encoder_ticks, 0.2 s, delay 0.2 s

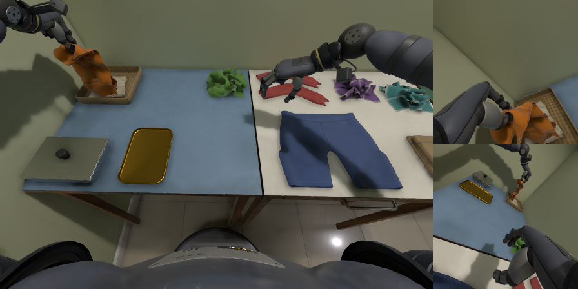R joints 96 55 -101 90 128 -52 -54, 559 -191 122, 4 13 -99, 26 96 14, 60, tips 15 9 124, 24 84 125, 7 84 126, -10 40 66, -21 39 59. L joints 77 61 -61 81 53 -61 34, 685 455 214, 26 6 -96, -94 -23 -26, 0, tips 13 -35 125, 21 -48 125, 8 -50 126, -10 -43 56, -22 -42 51. Torso joints 618. Base. Head 0 57. Camera 120 0 516, 54 0 -84, 0 -100 0
3137,2670,898,3077,3508,1460,1434,60,15,9,124,24,84,125,7,84,126,-10,40,66,-21,39,59,2930,2742,1351,2974,2656,1349,2439,0,13,-35,125,21,-48,125,8,-50,126,-10,-43,56,-22,-42,51,618,0,0,2048,2047,2700

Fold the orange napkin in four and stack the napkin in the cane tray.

3137,2670,898,3077,3509,1460,1434,60,15,9,124,24,84,125,7,84,126,-10,41,66,-21,40,58,2887,2707,1346,2917,2603,1453,2446,0,17,-63,115,19,-36,120,5,-38,119,-10,-43,56,-21,-42,51,618,0,0,2048,2047,2699
